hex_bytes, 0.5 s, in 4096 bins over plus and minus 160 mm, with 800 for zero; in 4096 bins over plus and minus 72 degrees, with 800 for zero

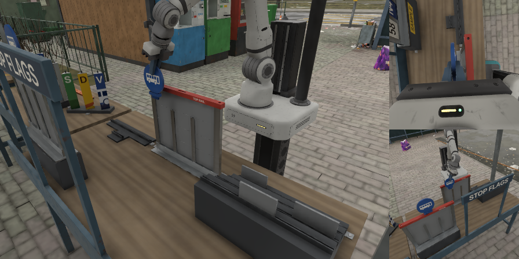R -165 257 954, -32 90 29, 68 1 74, 7. Base. Camera 1415, -1 48 88, 100 3 0

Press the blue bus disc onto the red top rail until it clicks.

52493C3EB7FE7F47FCFF0800800800
